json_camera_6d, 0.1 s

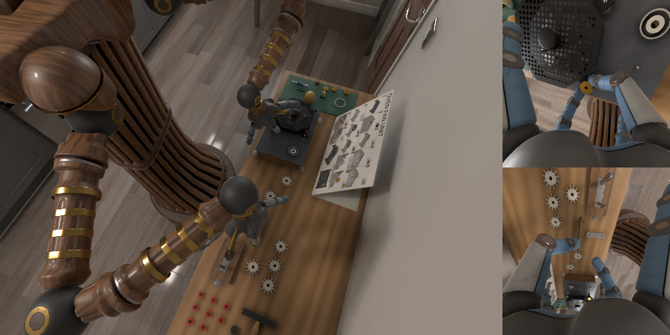R -20 173 801, 2 41 91, -49 -79 36, 40, tips 0 -30 179, 144 0 159, 0 30 179, -146 0 157. L 94 -190 1134, 36 17 92, 52 78 -35, 17, tips 0 19 178, 132 0 168, -2 -18 178, -131 0 170. Base. Camera 1938, -2 -41 -91
{"right": {"position": [-0.020, 0.173, 0.801], "rotation": [-0.872, 0.453, -0.184, -0.489, -0.794, 0.361], "gripper": 0.040, "thumb": [0.000, -0.030, 0.179], "index": [0.144, 0.000, 0.159], "middle": [0.000, 0.030, 0.179], "ring": [-0.146, 0.000, 0.157]}, "left": {"position": [0.094, -0.190, 1.134], "rotation": [0.772, -0.606, -0.192, 0.522, 0.777, -0.352], "gripper": 0.017, "thumb": [0.000, 0.019, 0.178], "index": [0.132, 0.000, 0.168], "middle": [-0.002, -0.018, 0.178], "ring": [-0.131, 0.000, 0.170]}, "base": [0.000, 0.000, 0.000]}

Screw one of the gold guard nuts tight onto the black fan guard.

{"right": {"position": [-0.020, 0.173, 0.801], "rotation": [-0.872, 0.453, -0.185, -0.489, -0.794, 0.362], "gripper": 0.040, "thumb": [0.000, -0.030, 0.179], "index": [0.147, 0.000, 0.157], "middle": [0.000, 0.030, 0.179], "ring": [-0.146, 0.000, 0.157]}, "left": {"position": [0.094, -0.190, 1.134], "rotation": [0.821, -0.522, -0.230, 0.418, 0.825, -0.379], "gripper": 0.003, "thumb": [0.000, -0.007, 0.162], "index": [0.124, 0.000, 0.173], "middle": [0.000, 0.017, 0.153], "ring": [-0.127, 0.000, 0.172]}, "base": [0.000, 0.000, 0.000]}
